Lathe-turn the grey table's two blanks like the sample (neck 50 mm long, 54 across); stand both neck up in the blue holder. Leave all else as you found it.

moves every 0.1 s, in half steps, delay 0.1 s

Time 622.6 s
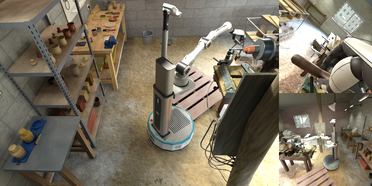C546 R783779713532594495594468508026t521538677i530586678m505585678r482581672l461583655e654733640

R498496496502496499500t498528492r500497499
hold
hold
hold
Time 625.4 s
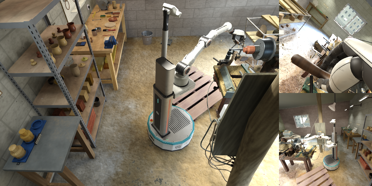C546 R783779713533594496594468510026t521538677i530586678m505585678r482581672l461583655e652729638

hold
hold
Rt497528492
R501496488500498500500
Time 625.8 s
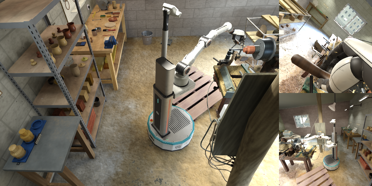C546 R783779713533594496594468510026t521538677i530586678m505585678r482581672l461583655e653729638

hold
hold
R501496488
hold
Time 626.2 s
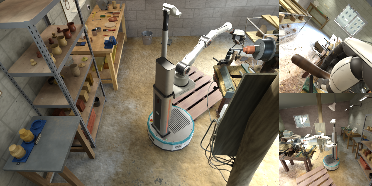C546 R783779713533594496594468511026t522538677i530586678m505585678r482581672l461583655e652728638

hold
hold
hold
Rt496528491
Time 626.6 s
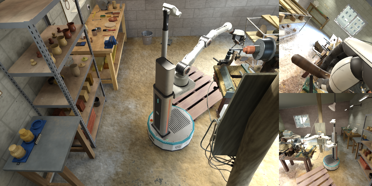C546 R783779713533594496594468511026t522538677i530586678m505585678r482581672l461583655e652728638

hold
hold
hold
R501496488497500499500
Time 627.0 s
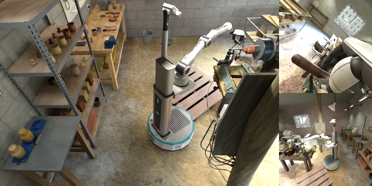C546 R783779713533594496594468511026t522539676i530587678m505585678r482581672l461583655e652728638

R500498487
hold
hold
R503494487
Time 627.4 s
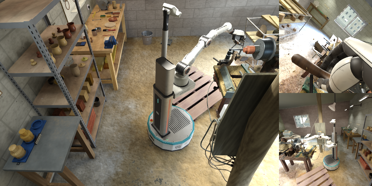C546 R782779713533594495594468512026t522539676i530587678m505585678r482581672l461583655e652728638

Rt495527491r501497499
hold
hold
hold
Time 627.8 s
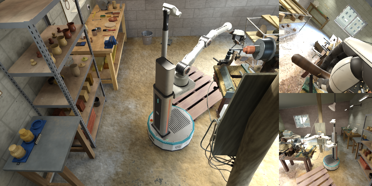C546 R783779713533594495594468512026t522539676i530587678m505585678r482581672l461583655e652728638

hold
hold
hold
hold
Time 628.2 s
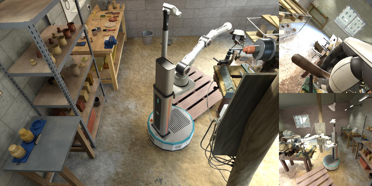C546 R783779712533594495594468511026t522539676i530587678m505585678r482581672l461583655e652728638

hold
Rt494527492m501489496
hold
hold
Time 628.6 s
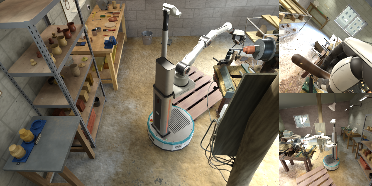C546 R783779712533594495594468511026t522539676i530587678m506585678r482581673l461583655e652728638

hold
hold
hold
hold
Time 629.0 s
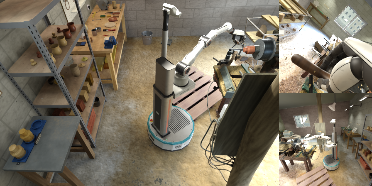C546 R783779712533594495594468511026t522539676i530586678m506585678r482581673l461583655e652728638

R500496487
R500496487498498501500
hold
hold
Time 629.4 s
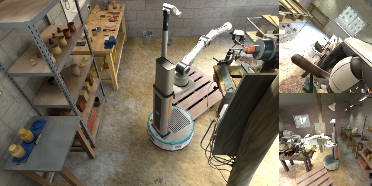C546 R782779712533594495594468513026t522539676i530587678m506585678r482581673l461583655e652728638

R503496487
hold
hold
hold
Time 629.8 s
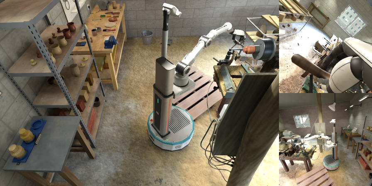C546 R782779712532594495594468512026t522539676i530586678m506585678r482581673l461583655e652728638

Rt493527491m501489495
hold
hold
hold
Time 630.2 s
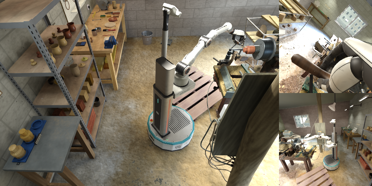C546 R782779712533594495594468512026t522539676i530586678m507585678r482581673l461583655e652728638

R502496486
hold
hold
hold
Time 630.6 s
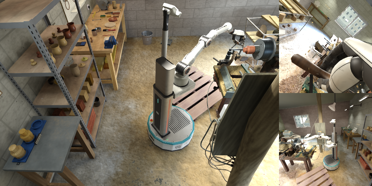C546 R782779712533594495594468513026t522539676i530586678m507585678r482581673l461583655e652728638

hold
hold
hold
hold
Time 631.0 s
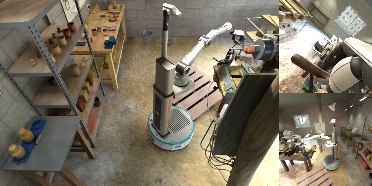C546 R782779712533594495594468513026t522539676i530586678m507585678r482581673l461583655e652728638

hold
hold
hold
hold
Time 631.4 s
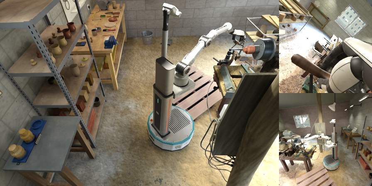C546 R782779712533594495594468513026t522539676i530586678m507585678r482581673l461583655e652728638

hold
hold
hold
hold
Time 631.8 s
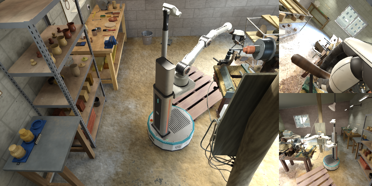C546 R782779712533594495594468513026t522539676i530586678m507585678r482581673l461583655e652728638

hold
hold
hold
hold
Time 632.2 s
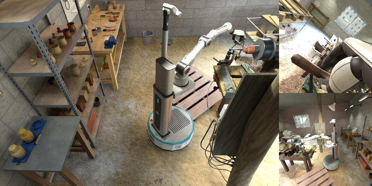C546 R782779712533594495594468512026t522539676i530586678m507585678r482581673l461583655e652728637

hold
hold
R503496487
hold
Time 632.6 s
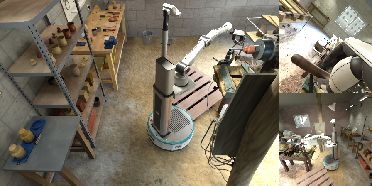C546 R783779712533594495594468512026t522539676i530586678m507585678r482581673l461583655e652728638

hold
hold
hold
hold
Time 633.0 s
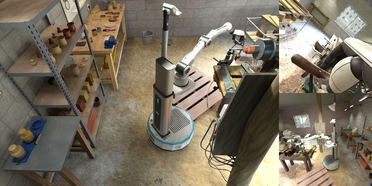C546 R783780712533594495594468512026t522539676i530586678m507585678r482581673l461583655e652728638

hold
hold
hold
hold
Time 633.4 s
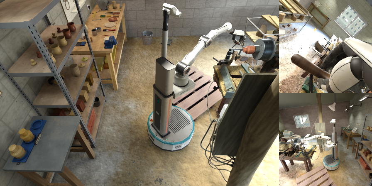C546 R783780712533594495594468512026t522539676i530586678m507585678r482581673l461583655e652728638

hold
Rt492527491
hold
hold
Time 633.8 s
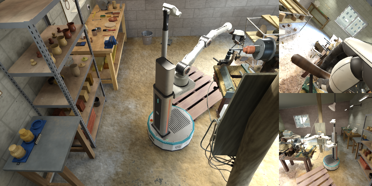C546 R783780712533594495594468512026t522539676i530586678m507585678r482581673l461583655e652728638

hold
hold
hold
hold
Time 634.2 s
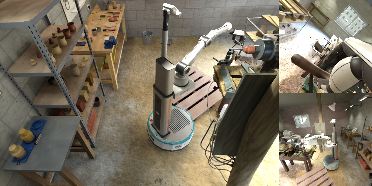C546 R783780712533594495594468512026t522539676i530586678m507585678r482581673l461583655e652728638

hold
R502494486
hold
hold
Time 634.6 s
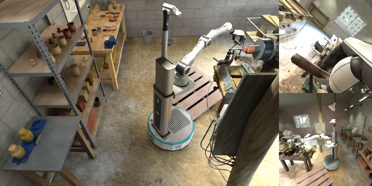C546 R783779712533594495594468512026t522539676i530586678m507585678r482581673l461583655e652728637

R503496487
hold
hold
hold
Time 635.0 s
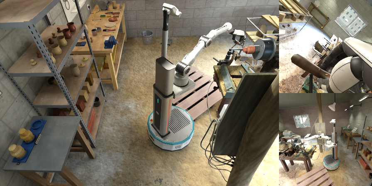C546 R783779712532594495594468512026t522539676i530586678m507585678r482581673l461583655e652728638

hold
hold
hold
hold
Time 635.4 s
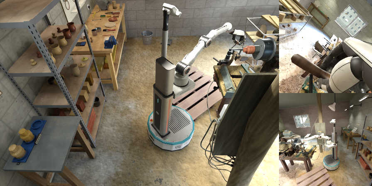C546 R783779712533594495594468512026t522539676i530586678m507585678r482581673l461583655e652728638

hold
hold
hold
hold
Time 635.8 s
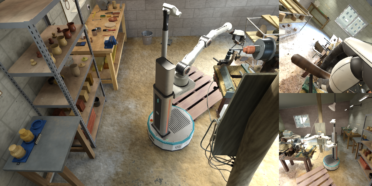C546 R783779712532594495594468512026t522539676i530586678m507585678r482581673l461583655e652728638

hold
hold
hold
hold
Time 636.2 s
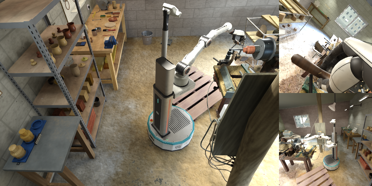C546 R783779712532594495594468512026t522539676i530586678m507585678r482581673l461583655e652728638

hold
R502496486
hold
hold
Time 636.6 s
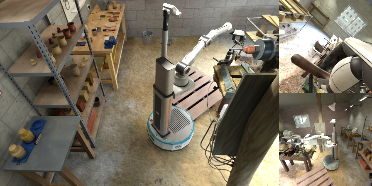C546 R783780712532594495594468512026t522539676i530586678m507585678r482581673l461583655e652728637

hold
hold
hold
hold
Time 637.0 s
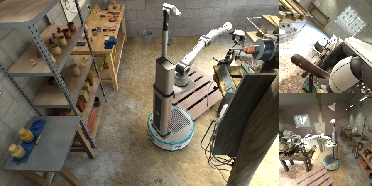C546 R783780712533594495594468512026t522539676i530586678m507585678r482581673l461583655e652728637

hold
hold
hold
hold
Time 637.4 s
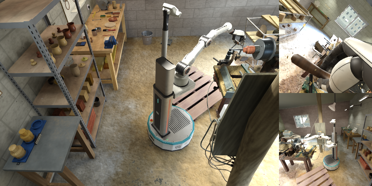C546 R783780712533594495594468512026t522539676i530586678m507585678r482581673l461583655e652727637

hold
hold
Rt491526492r500496498
hold
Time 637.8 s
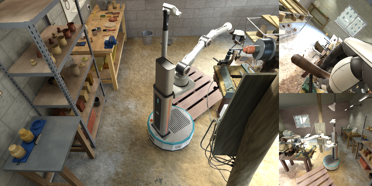C546 R783780712533594495594468512026t522538676i530586678m507585678r482581672l461583655e652727637

hold
hold
hold
hold
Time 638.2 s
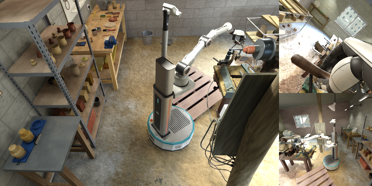C546 R783780712533594495594468512026t521538676i530586678m507585678r482581672l461583655e652727637

hold
R503496487
hold
hold
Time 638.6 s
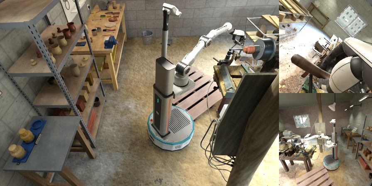C546 R783780712533594495594468512026t521538677i530586678m507585678r482580672l461583655e652728637

hold
hold
hold
hold
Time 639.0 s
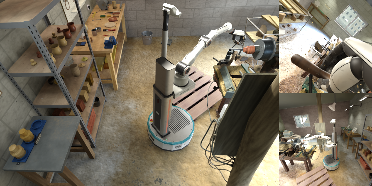C546 R783780712533594495594468512026t521538677i530586678m507585678r482580672l461583655e652728637

hold
hold
R501496488497500499500
hold
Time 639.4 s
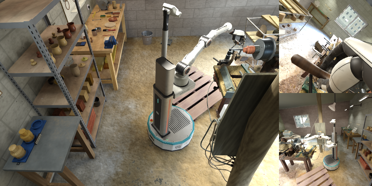C546 R783780712533594495594468512026t521538677i530586678m507585678r482580672l461583655e652728637

hold
hold
hold
hold
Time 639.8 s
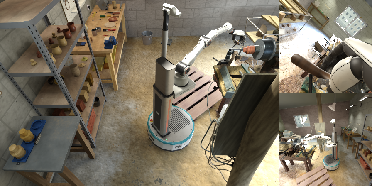C546 R783780712533594494594468513026t521538677i530586677m507585678r482580672l461583655e652728638

hold
hold
hold
hold
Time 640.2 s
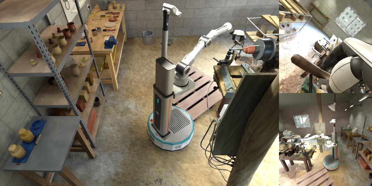C546 R783780712533594494594468513026t521538677i530586677m507585678r482580672l461583655e652728638

R502496486
hold
hold
hold
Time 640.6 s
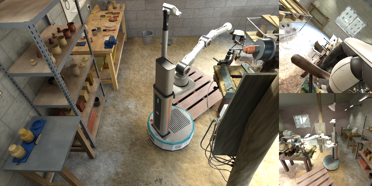C546 R783780712533594494594468513026t521538677i530586677m507585678r482580672l461583655e652728638

hold
hold
hold
hold
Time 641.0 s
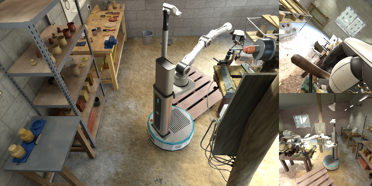C546 R783780712533594494594468513026t521538677i530586677m507585678r482580672l461583655e652728638

Rt492528491i499487496m500489495r501497499
hold
hold
hold
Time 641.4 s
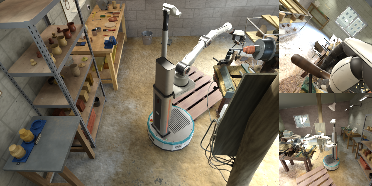C546 R783780712533594494594468513026t521538677i530586678m506585678r483581672l461583655e652728638

hold
hold
hold
R501498488
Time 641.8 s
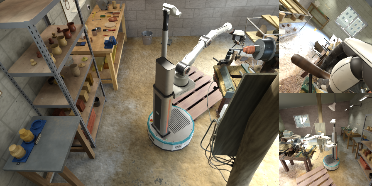C546 R783780712533594494594468513026t521538677i530586678m506585678r483581672l461583655e652728637

hold
hold
hold
hold
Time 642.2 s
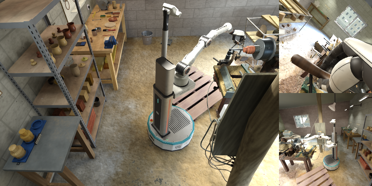C546 R783780712533594494594468513026t521538677i530586678m506585678r483581672l461583655e652728638

hold
hold
hold
hold
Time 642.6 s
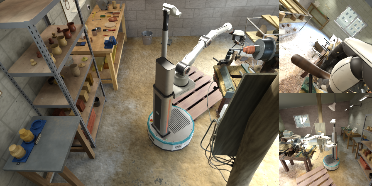C546 R783780712533594494594468513026t521538677i530586678m506585678r483581672l461583655e652728638

hold
hold
hold
hold
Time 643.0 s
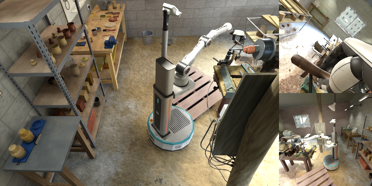C546 R783780712533594494594468513026t521538677i530586678m506585678r483581672l461583655e652728638

hold
hold
hold
hold
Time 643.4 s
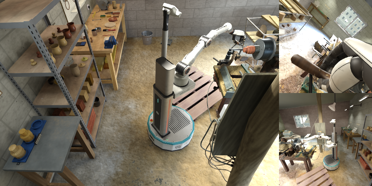C546 R783780712533594494594468513026t521538676i530586678m506585678r483581672l461583655e652728638

hold
R500496487
hold
R502496486498502501500
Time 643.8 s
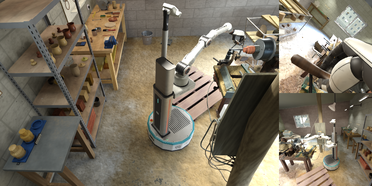C546 R783780712533594494594468513026t521538676i530586678m506585678r483581672l461583655e652727637

hold
R503496487
hold
hold
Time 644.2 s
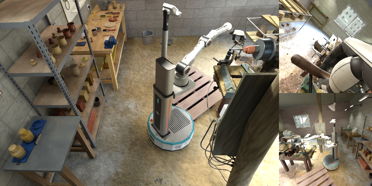C546 R783780712533594494594468512026t521538676i530586678m506585678r483581672l461583655e653728638

hold
hold
hold
hold
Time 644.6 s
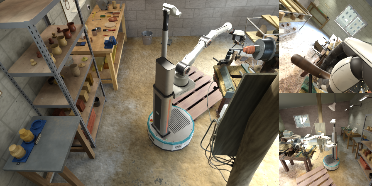C546 R783780712533594494594468512026t521538677i530586678m506585678r483581672l461583655e653728638

R500496487
hold
hold
R502496486500500500500
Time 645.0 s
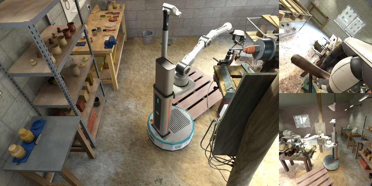C546 R783780712533594494594468512026t521538677i530586678m506585678r483581672l461583655e652728638

hold
hold
hold
hold
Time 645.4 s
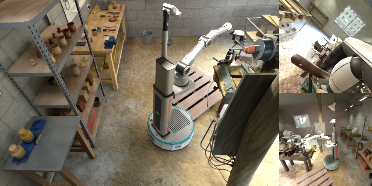C546 R783780712533594494594468512026t521538676i530586678m506585678r483581672l461583655e652728638

hold
hold
hold
hold
